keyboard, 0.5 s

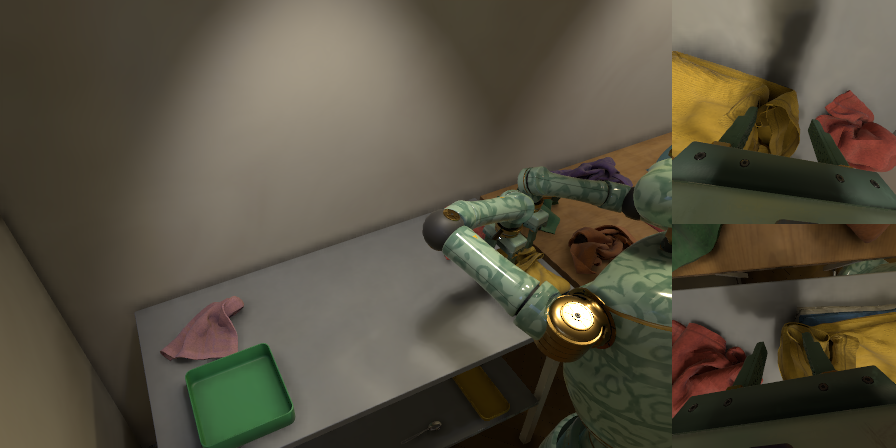R 495 1060 1159, 0 100 -1, 53 0 -85, 50. L 398 1045 1064, -6 99 13, -53 -14 84, 72. Base. Camera 1152, -4 64 77, 100 6 0

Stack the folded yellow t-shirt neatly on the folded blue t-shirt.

R> d1 f28 x20 L> a2 f22 w4 k1 x28
